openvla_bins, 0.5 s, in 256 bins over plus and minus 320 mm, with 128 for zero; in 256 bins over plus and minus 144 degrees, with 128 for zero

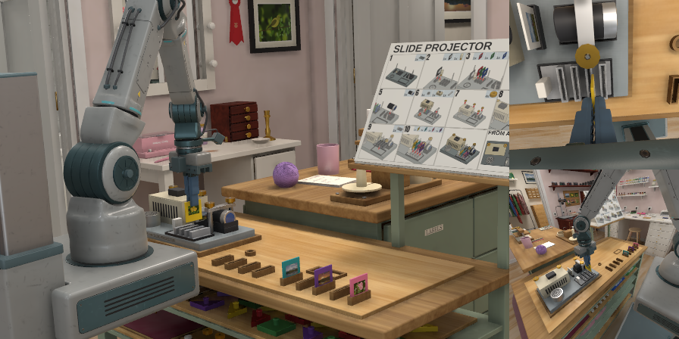R -151 76 1831, 5 99 16, 68 8 -73, 2. Base. Camera 505, -5 -98 -17

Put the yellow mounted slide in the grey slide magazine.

119 131 141 128 128 128 0 128 128 128
